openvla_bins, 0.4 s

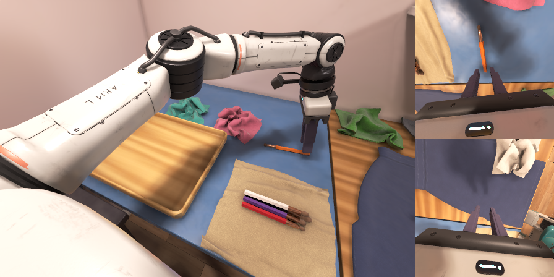R 409 119 295, 0 74 67, -42 60 -68, 30. L 293 16 510, 23 77 60, 28 -64 71, 32. Base. Head 32 42. Camera 397, 0 -74 -67

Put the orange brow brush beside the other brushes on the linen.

128 128 128 128 128 128 59 128 140 140 128 130 130 63 128 128 128 128 128
